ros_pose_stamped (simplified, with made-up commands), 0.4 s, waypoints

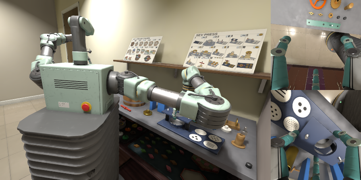R 125 -537 882, 0 1 -100, 50 86 1, 102, tips 0 -59 147, 51 31 147, -50 30 147. L 559 291 1097, 0 0 -100, 0 -100 0, 142, tips 0 82 147, 71 -41 147, -71 -41 147. Base. Camera -539 -323 1213, 95 10 -28, 11 -99 4
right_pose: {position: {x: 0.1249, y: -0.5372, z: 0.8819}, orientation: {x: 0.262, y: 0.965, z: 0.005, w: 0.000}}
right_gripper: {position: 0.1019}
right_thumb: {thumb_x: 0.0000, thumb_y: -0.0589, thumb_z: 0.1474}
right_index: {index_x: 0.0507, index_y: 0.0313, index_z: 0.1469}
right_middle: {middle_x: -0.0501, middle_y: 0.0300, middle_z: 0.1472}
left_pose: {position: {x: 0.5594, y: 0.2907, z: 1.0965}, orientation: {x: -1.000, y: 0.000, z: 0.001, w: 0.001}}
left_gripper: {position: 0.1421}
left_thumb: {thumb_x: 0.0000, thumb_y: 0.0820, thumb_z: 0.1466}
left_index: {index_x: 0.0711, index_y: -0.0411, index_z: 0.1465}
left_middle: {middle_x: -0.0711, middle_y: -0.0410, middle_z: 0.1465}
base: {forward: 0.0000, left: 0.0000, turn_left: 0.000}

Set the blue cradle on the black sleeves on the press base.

right_pose: {position: {x: 0.1243, y: -0.5368, z: 0.8808}, orientation: {x: 0.262, y: 0.965, z: 0.007, w: 0.001}}
right_gripper: {position: 0.0866}
right_thumb: {thumb_x: 0.0020, thumb_y: -0.0518, thumb_z: 0.1476}
right_index: {index_x: 0.0179, index_y: 0.0231, index_z: 0.1429}
right_middle: {middle_x: -0.0200, middle_y: 0.0221, middle_z: 0.1433}
left_pose: {position: {x: 0.5592, y: 0.2913, z: 1.0952}, orientation: {x: -1.000, y: 0.000, z: 0.001, w: 0.001}}
base: {forward: 0.0001, left: 0.0000, turn_left: 0.000}
